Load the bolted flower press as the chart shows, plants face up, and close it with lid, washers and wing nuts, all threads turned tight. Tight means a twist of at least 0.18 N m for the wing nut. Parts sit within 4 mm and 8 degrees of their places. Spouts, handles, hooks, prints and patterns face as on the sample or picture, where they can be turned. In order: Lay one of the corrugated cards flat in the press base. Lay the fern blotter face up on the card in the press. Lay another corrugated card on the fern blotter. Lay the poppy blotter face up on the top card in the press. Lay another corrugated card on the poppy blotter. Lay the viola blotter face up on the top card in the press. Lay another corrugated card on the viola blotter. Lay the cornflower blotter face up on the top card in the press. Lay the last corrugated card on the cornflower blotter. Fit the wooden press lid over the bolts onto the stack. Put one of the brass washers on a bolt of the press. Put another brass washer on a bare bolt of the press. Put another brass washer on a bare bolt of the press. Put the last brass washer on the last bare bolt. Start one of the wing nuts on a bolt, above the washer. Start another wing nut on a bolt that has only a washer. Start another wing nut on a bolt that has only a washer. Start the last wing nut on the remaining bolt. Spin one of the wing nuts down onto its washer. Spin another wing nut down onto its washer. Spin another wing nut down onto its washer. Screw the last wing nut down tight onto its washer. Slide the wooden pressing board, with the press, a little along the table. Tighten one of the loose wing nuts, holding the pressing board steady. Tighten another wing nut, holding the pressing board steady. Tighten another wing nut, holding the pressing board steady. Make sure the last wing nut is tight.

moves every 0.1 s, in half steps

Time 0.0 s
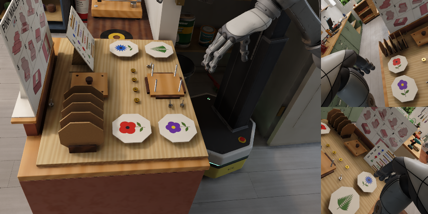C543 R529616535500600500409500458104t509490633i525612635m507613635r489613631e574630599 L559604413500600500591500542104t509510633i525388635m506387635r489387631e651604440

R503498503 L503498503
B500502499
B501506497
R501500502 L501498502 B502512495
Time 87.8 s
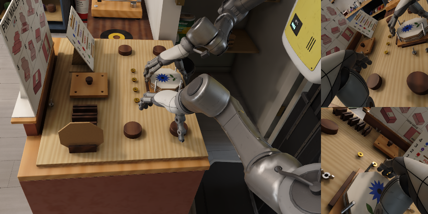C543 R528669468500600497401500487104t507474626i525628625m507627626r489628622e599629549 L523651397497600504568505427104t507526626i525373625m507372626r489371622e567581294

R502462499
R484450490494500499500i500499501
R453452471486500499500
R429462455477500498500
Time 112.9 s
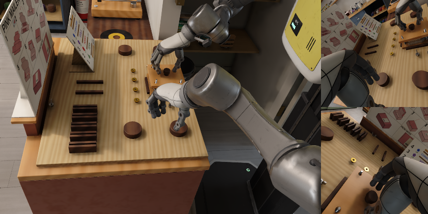C543 R527658471500600500401500486044t514520634i525581636m507580635r489581631e592623552 L524638389497600504568505427050t512489634i525423636m506423635r489422631e572568288

Lt502489501m500503500
Lt502489500i500502500
Lt500499500m500501500
Lt500496499i500504500m500502500
Lt500498500i500501500m501500500
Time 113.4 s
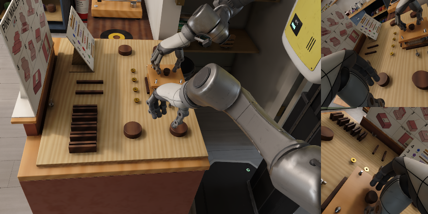C543 R527658471500600500401500486044t514520634i525581636m507580635r489581631e592623552 L524638389497600504568505427035t514478634i525427635m506426635r489425631e572568288

Lt500498500m500499500
R501492502 L501502507t500495499i500501499m500501499
R500472500 L493510526t500498500i500499500m499500500
R491460508500492500500 L482520551t500498500i499500500e451528541
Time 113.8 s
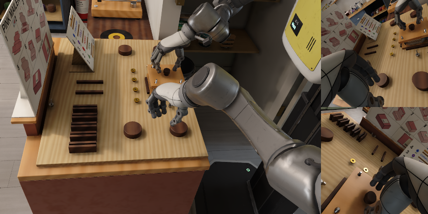C543 R527655470500600500401500486044t514520634i525581636m507580635r489581631e591623552 L523639391497600504568505427030t515473633i525428635m506427635r489425631e570570289

R467476532500470500500 L473530574t500496500i500502500m500501500e435544562
R445500553498450501500 L468536589t500500501i500499500m500499500
R435516559497442503500e495398569 L466538596
R435526554497440503500 L467540598t500502500m500499500
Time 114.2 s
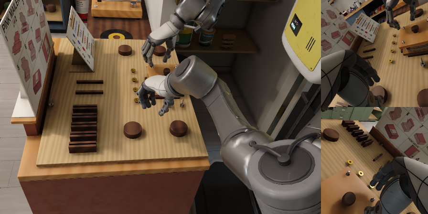C543 R516655479499600500410500456044t514521634i525581636m507580635r489581631e589606564 L515647409498600503568504427030t515473634i525427635m506426635r489425631e555580304

R435532538497438503500 L467540595
R440534519495440504500 L467538592
R445534499495444504500 L466540593500500503500e458540597
R453532487497452503500 L467540592
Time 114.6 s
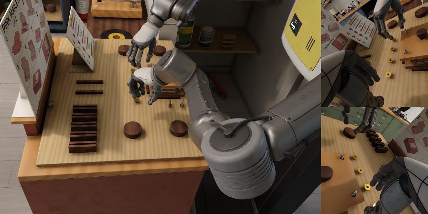C543 R504661484499600498434498425044t514521634i525581636m507580635r489581631e578592566 L508655427498600503568504427031t515473634i525426635m506426635r489425631e545591324

R467522486497464503500 L471542584
R481514487498478501500 L478544568
R494504492498490501500 L488540539501500502500
L496532514
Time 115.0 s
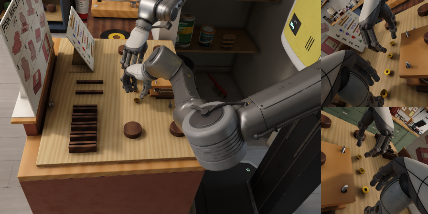C543 R497666481498600496454495411044t514521634i525581636m507580635r489581631e570588562 L501666444498600502568503427031t515473634i525426635m506426635r489425631e541598340

L501516502
hold
hold
hold
hold
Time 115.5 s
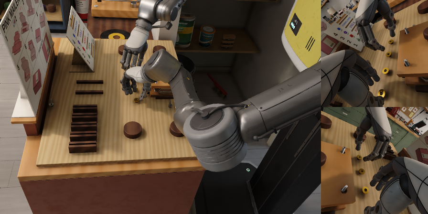C543 R497666481498600495454495411044t514521634i525581636m507580635r489581631e570588562 L501668445497600503568504427031t515473634i525426635m506426635r489425631e542600340

R503498497 L502498496
L502498493
R503498495
L502498496
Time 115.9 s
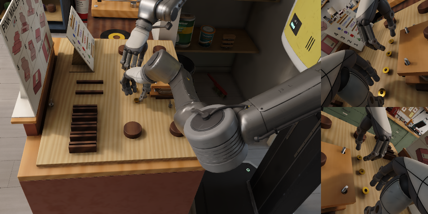C543 R498666480498600495454495411044t514521634i525581636m507580635r489581631e569588562 L501668444497600503568504427031t515473634i525426635m506426635r489425631e542600340

hold
hold
L502512499
L503524497
L503528497
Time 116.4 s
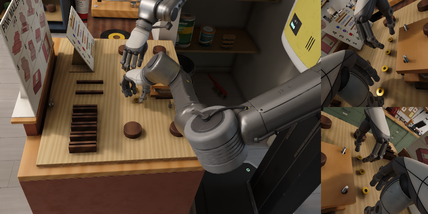C543 R498666480498600495454495411044t514521634i525581636m507580635r489581631e569588562 L501671444497600502568504427031t515473634i525426635m506426635r489425631e543602340

R502498499 L503522497
hold
L503502497
hold
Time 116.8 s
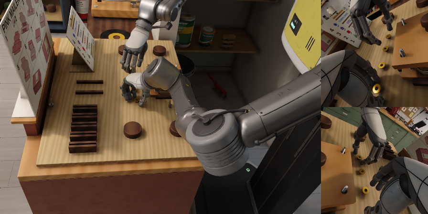C543 R498666480498600495454495411044t514521634i525581636m507580635r489581631e569588562 L501674444497600503568504427031t515473634i525426635m506426635r489425631e544604341

hold
Lt500499500i500501500m500501500r500501500
Lt501496500i500504500m500505500r500505500
hold
Li500504500m500505500r500505500
Lt501497500i500504500m500505500r500505500
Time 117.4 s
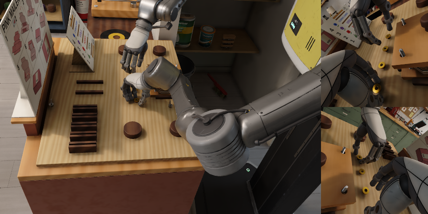C543 R498666480498600495454495411044t514521634i525581636m507580635r489581631e569588562 L501674444497600503568504427023t515470634i525431635m506431635r489431631e544604341

Lt500497500i500504500m500505500r500505500
Lt501496500i500504500m500505500r500505500
Lt501496500i500504500m500505500r500505500
Lt501496500i500505500m500505500r500505500
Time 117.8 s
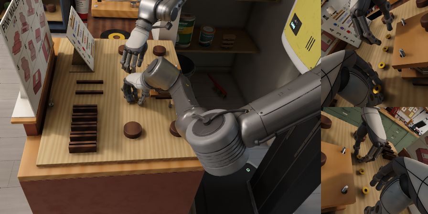C543 R498666480498600495454495411044t514521634i525581636m507580635r489581631e569588562 L501674444497600503568504427015t516467634i525435636m506437636r489437631e544604341

Lt501496500i501500500m501500500r500505500
L502500499t500497499i500502499m500501499
Lt501493498i499504498m500502498
Lt501493498
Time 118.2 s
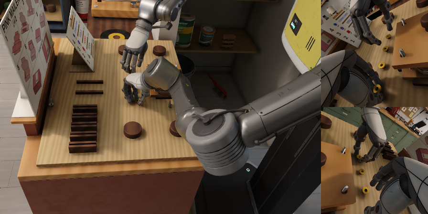C543 R498666480498600495454495411044t514521634i525581636m507580635r489581631e569588562 L501674444497600503568504427013t516466634i525436635m506437635r489441631e544604341

Lt501493498i499504499m500503499r500501500
L502494499t501493498
L502474499t501493498e489480496
L509452498t500494499e485468492
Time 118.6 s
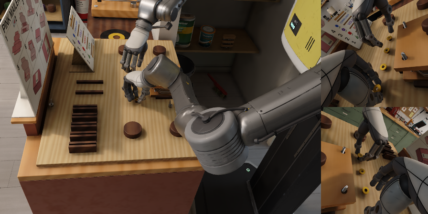C543 R498666480498600495454495411044t514521634i525581636m507580635r489581631e569588562 L501671444497600503568504427013t516466634i525436635m506437635r489442631e543603340

L537440495e492472481
L572440492e501484476
L596452496e507500481
L602462504e508512494
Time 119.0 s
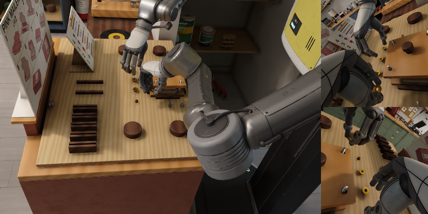C543 R498666480498600495454495411044t514521634i525581636m507580635r489581631e569588562 L517660444496600503568505427013t516466634i525436635m506438635r489442631e543599335

L600468523e503518519
L594468544e495518544
L583470559e490518563
L568476560e491518570
